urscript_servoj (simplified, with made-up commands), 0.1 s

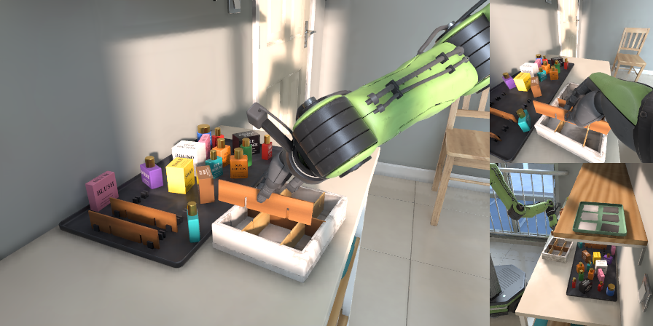R joints -11 45 95 -107 160, 289 -573 909, 23 -50 -84, -87 -49 5, 0, tips 15 40 124, 24 54 125, 6 53 126, -10 42 56. Torso joints 815. Base. Camera 615 -188 1189, -54 -73 -41, -80 60 -1
servoj([-0.1903, 0.7842, 1.6499, -1.8709, 2.8001])
rq_move(255)
set_thumb([0.015, 0.040, 0.124])
set_index([0.024, 0.054, 0.125])
set_middle([0.006, 0.053, 0.126])
set_ring([-0.010, 0.042, 0.056])
set_torso([0.815])
set_base([0.000, 0.000, 0.0000])

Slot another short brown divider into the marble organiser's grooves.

servoj([-0.1944, 0.7862, 1.6540, -1.8719, 2.8036])
set_thumb([0.016, 0.051, 0.120])
set_index([0.023, 0.049, 0.123])
set_middle([0.005, 0.046, 0.123])
set_ring([-0.010, 0.041, 0.057])
set_base([0.002, 0.000, -0.0007])
